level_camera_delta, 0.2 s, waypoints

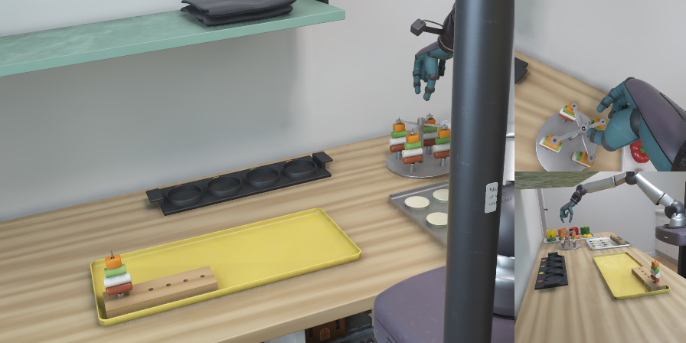R 347 489 1458, -16 99 0, -22 -4 97, 17, tips 15 24 125, 15 69 126, 6 43 74, -10 40 66, -21 39 60. Base. Camera 1498, -4 41 91, 100 9 0

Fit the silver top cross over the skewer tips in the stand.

R499467500500500500501t500500500i500500500m500500500r500500500l501500500 B500500500
